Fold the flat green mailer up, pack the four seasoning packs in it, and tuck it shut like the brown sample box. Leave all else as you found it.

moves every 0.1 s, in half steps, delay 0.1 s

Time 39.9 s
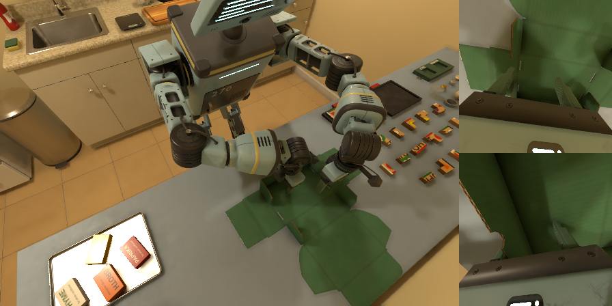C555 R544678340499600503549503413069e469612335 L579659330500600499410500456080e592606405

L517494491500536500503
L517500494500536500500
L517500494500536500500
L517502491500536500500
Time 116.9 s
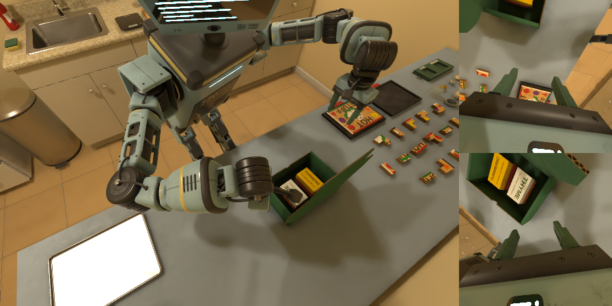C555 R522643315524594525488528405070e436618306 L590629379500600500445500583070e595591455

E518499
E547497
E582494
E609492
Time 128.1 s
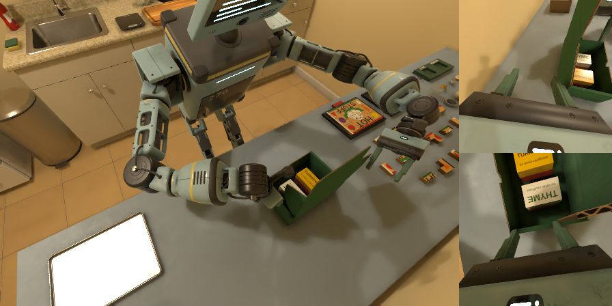C555 R531660322537590524556499417069e437630323 L608636326446551433436527572066e613620435

hold
hold
hold
L485506519504504505500
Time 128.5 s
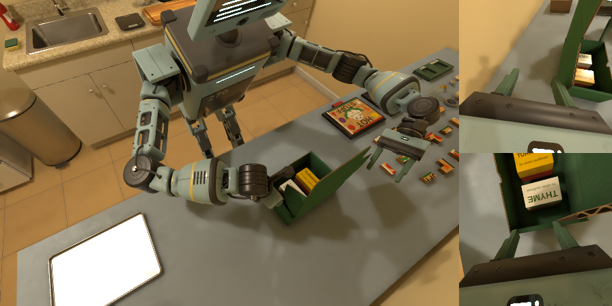C555 R531660322537590524556499417069e437630323 L609636325446551433436527572066e613620434

L472510539511508509500
L468512544516510513500
L462510535520514516500
L453512524524518518500
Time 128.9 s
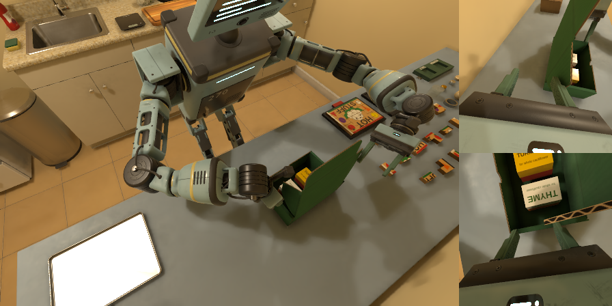C555 R531660322537590524556499417069e437630323 L603638333439552441439516577066e615622439

L445510514522516517500e490496476
L440508500515510510500e493498486
L437504489505504503496e497502491
L441502480e495502489
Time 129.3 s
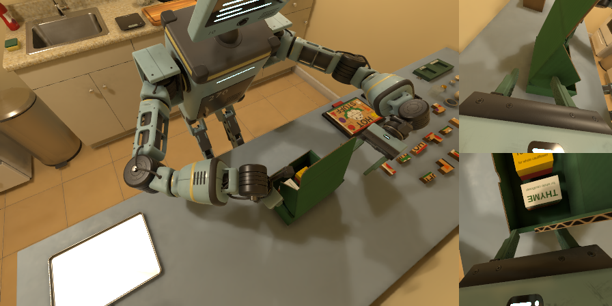C555 R530660322537590524556499417069e437630323 L592640336429553454446500584066e614622435

L451500472500500500488
L463498468
L477496470500500500482
L491498474
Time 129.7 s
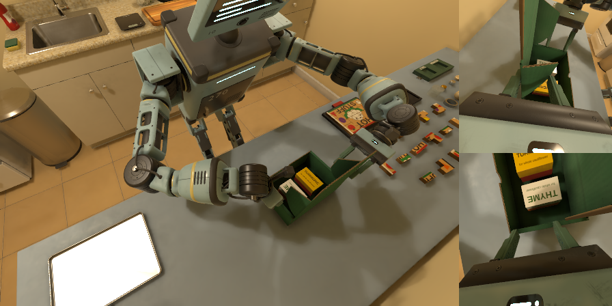C555 R531660323537590524556499417069e437630323 L582639331429553455446500584044e611622432

L496500481
hold
hold
L502502497500498500490
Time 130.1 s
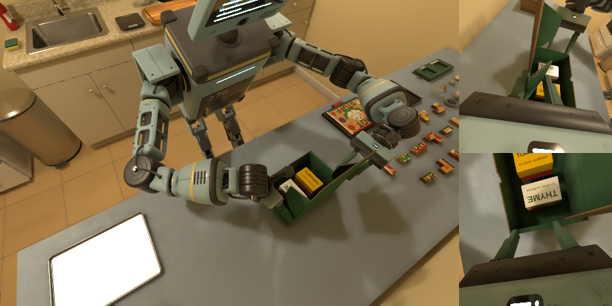C555 R531660323537590524556499417069e437630323 L581639328428553455446500584032e609621428

L502502497500498500490
L501502498500500500490
L501502498500500500490
L501502498502500501496
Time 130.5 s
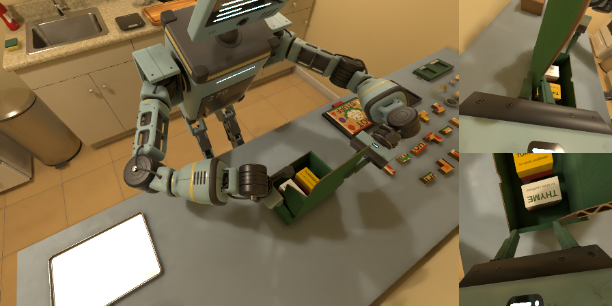C555 R531660323537590524556499417069e437630323 L581639328429553454446500584013e609621428

hold
hold
L501502498500500500500
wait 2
L515494524502498501531
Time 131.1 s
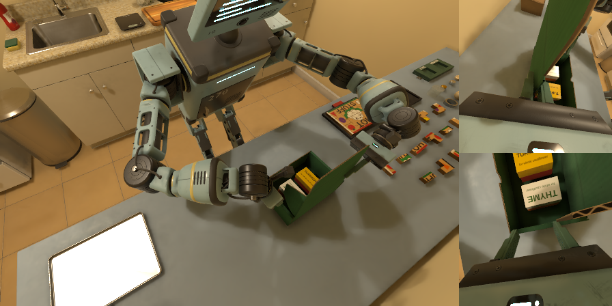C555 R531660323537590524556499417069e437630323 L581639328429553454446500584009e609621428

L532488550502498501540
L554480563499498497540e537488561
L565478558501498491529e531476554
L550474536505496482500
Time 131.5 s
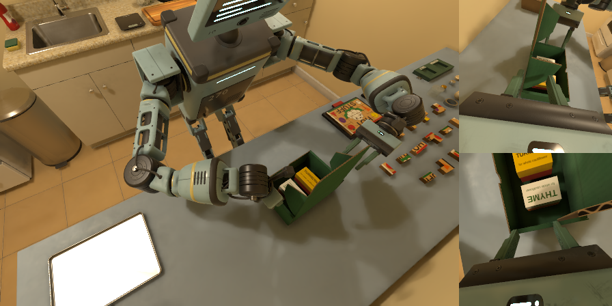C555 R531660323537590524556499417070e437630323 L590636339430554453445501583053e615621438

L530474516509494472504
L517472504511494466500
L511472498509494465504
L509474497509494465500
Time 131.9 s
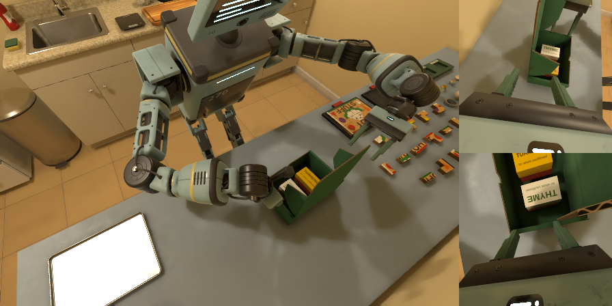C555 R531660322537590524556499417070e437630323 L596630342446570454442508581068e617612442

L508474496509494465503
L506474494509494465500
L503476492511494466503e483448482
L498478489511494466500e478450476
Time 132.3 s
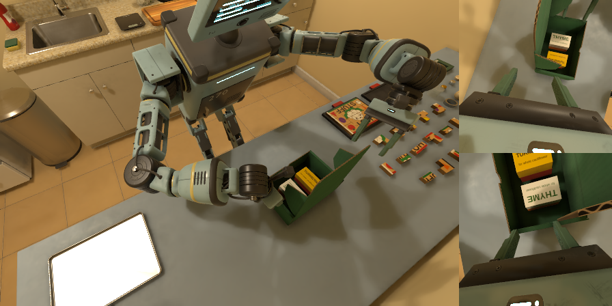C555 R531660323537590524556499417070e437630323 L597624342468585457442519579074e615602440

L488478482511494466500e471450468
L468488472514494468500
L447488460514496468500
L431498452517496471500
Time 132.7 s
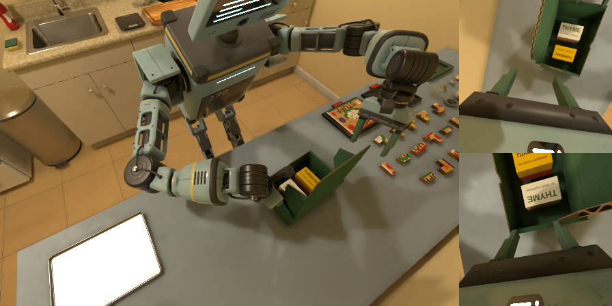C555 R531660323537590524556499417070e437630323 L592620337493593464444526579074e609591432

L425500447516496472495
L430500451513496477500
L443500459511496481460e419480441
L468502476501498484460e457484474
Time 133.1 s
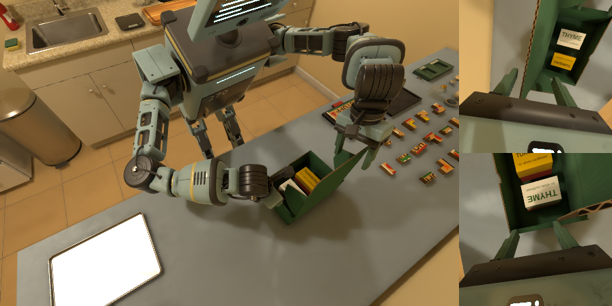C555 R531660323537590524556499417070e437630323 L577620327512596475446527580063e591585415

L488502492491500489460e501490506
L502504501485500490460
L503502499485500490500
L501500498485500490500
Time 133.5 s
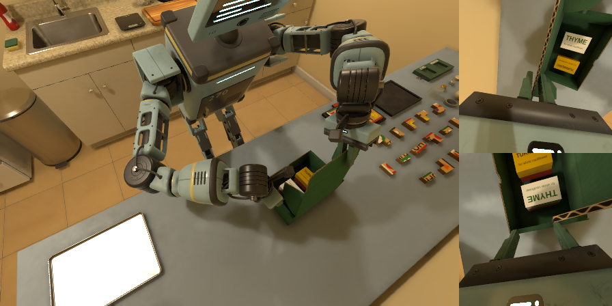C555 R531660323537590524556499417070e437630323 L574620326521593469449538577007e588583414

L501500498482500491500
L503502495476502486500
L507502490470502480500
L509504487468500479500
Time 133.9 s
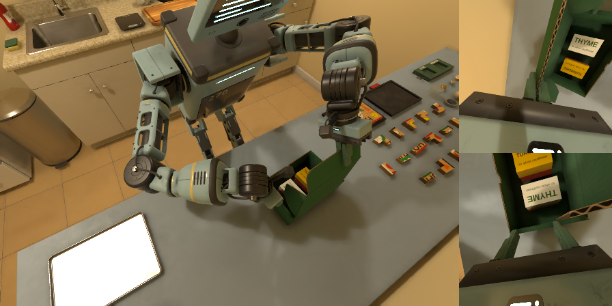C555 R531660322537590524556499417070e437630323 L574620325529585456453553571002e592582418

L509504487468500479500
L509506487468500479500e511496512
L510506485468500479500e508496510
L510506485470500480500
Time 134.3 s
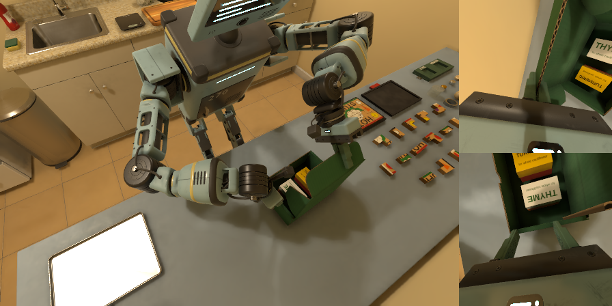C555 R531660322537590524556500417070e437630323 L575621323541566437464575555002e596581421

L509508487470500480500
L510510485470500477500
L510510485470500477500
L510510485471500478500
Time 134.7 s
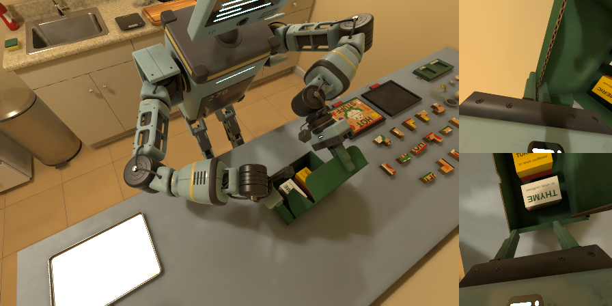C555 R531660322537590524556500417070e437630323 L577622321550542424477591535002e597583422

L510512485471500478500
L512512486471500478500e495528482
L512512486473498479500e492528480
L509510489483498489500e493518486
